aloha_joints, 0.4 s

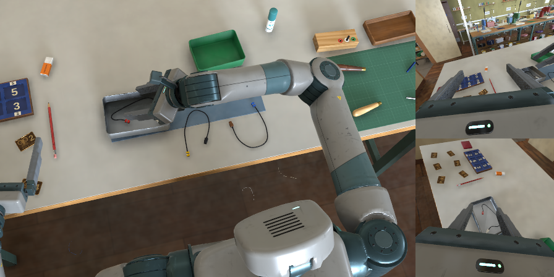R joints 83 4 -69 109 -118 79 40, 543 230 977, 32 60 -74, 88 -48 0, 70. L joints -1 52 67 139 -97 90 10, 427 522 1086, 95 -13 -30, -14 -99 -1, 128. Torso joints 572. Camera -27 191 2118, 36 -11 -93, -17 -98 5
[-0.013, 0.906, 1.169, 2.424, -1.691, 1.567, 0.166, 1.00, 1.447, 0.069, -1.204, 1.900, -2.059, 1.371, 0.692, 0.55, 0.572]

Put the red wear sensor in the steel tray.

done
